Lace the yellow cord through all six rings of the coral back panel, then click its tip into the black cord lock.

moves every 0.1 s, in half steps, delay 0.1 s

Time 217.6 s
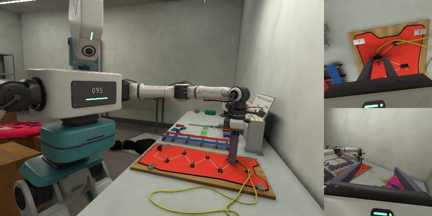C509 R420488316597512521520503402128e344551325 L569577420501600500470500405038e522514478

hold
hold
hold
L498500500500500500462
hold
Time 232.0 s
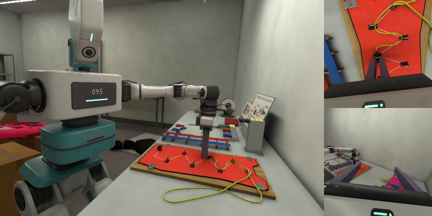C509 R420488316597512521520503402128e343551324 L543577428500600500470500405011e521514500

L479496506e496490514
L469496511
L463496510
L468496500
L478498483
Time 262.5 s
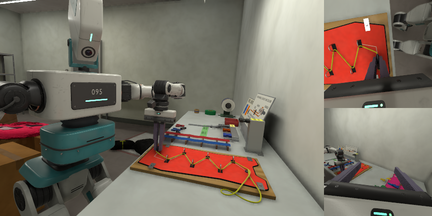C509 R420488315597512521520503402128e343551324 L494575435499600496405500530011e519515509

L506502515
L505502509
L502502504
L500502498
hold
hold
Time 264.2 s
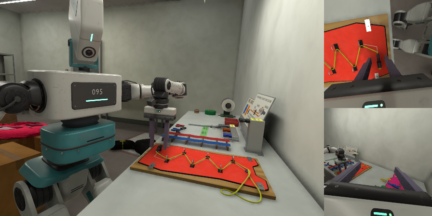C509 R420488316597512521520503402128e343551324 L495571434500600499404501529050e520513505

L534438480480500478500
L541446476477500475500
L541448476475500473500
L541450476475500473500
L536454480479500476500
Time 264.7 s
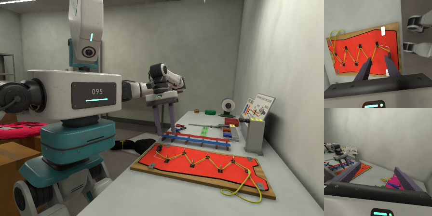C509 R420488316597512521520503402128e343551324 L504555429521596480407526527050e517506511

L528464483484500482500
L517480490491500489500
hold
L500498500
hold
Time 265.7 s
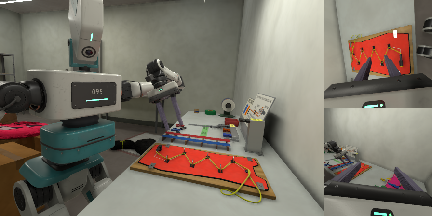C509 R420488316597512521520503402128e343551324 L510547425535588468412542522050e516505514

hold
hold
hold
hold
hold
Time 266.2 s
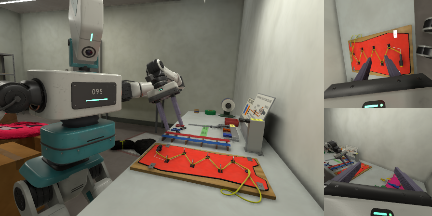C509 R420488316597512521520503402128e343551324 L510547425535588468412542522050e516505514

done
